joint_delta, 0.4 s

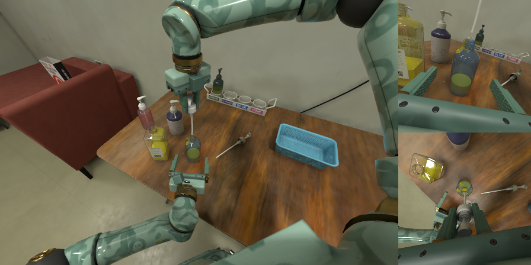R joints 132 25 -119 94 -88 91 -166, 510 -124 279, -1 0 -100, 29 -96 0, 29. L joints 43 11 -92 101 -28 -79 -70, 449 -99 81, 90 -41 -13, -42 -91 -2, 104. Torso joints 273. Base. Head -20 48. Camera 167 -27 557, 63 -23 -74, -34 -94 0

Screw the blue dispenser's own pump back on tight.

R500500500500500500500494 L534463513416505552512479 B500500500 E501500
